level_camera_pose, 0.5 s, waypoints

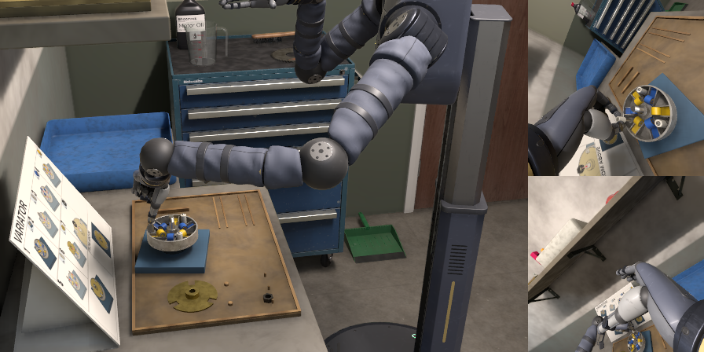R -36 350 1509, -32 11 -94, -94 -19 30, 96, tips 15 -12 123, 21 106 124, 4 106 125, -13 107 122, -28 104 102. L -245 754 1238, -27 96 -1, 6 1 -100, 1, tips 15 -35 124, 16 -58 125, 6 -44 67, -10 -41 60, -22 -41 55. Camera 1769, 0 47 88, 100 0 0
R491588627468511406406481530096t500500500i500500500m500500500r500500500l500500500 L439689559473596499506501400001t500500500i500500500m500500500r500500500l500500500

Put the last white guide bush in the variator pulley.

L439692560473596502506504400000t500497499i501504499
